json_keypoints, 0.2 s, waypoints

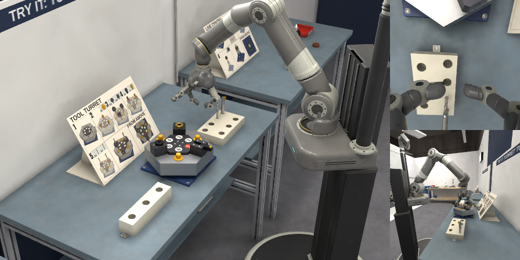R 453 -364 959, 2 -1 -100, 82 -58 2, 26, tips 0 -27 157, 30 122 160, 0 22 159, -30 124 158. Base. Camera 699 1713 2133, -9 -84 -53, -99 10 1
{"arm": {"points": [451.4, -362.6, 1079.3, 434.8, -350.7, 958.8, 471.9, -377.1, 959.7], "thumb": [0.0, -26.5, 157.2], "index": [30.3, 121.5, 159.8], "middle": [0.0, 22.3, 159.1], "ring": [-30.3, 123.6, 157.7]}, "base": [0.0, 0.0, 0.000]}

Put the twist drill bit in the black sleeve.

{"arm": {"points": [416.1, -395.4, 1075.0, 401.1, -385.6, 954.2, 438.7, -412.3, 956.1], "thumb": [0.0, -25.6, 158.2], "index": [30.3, 125.5, 155.8], "middle": [0.0, 23.5, 159.9], "ring": [-30.3, 124.6, 156.7]}, "base": [0.3, 0.0, 0.000]}
